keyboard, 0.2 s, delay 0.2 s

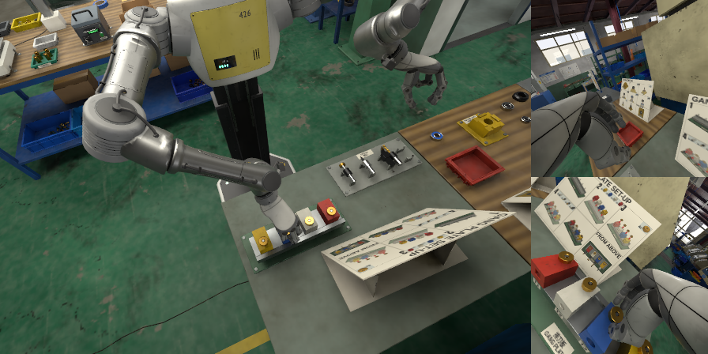R 0 771 304, -1 100 -1, 62 0 -78, 33, tips 15 26 134, 25 75 135, 7 75 135, -11 43 71. L 390 520 563, 25 93 -28, -97 24 -7, 33, tips 15 -26 134, 26 -75 135, 7 -75 135, -11 -43 71. Base. Camera 880, -7 84 54, 100 9 0

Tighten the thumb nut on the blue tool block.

R> f1 x12 thumb 1 3 0 index 0 -2 0 middle 0 -3 0
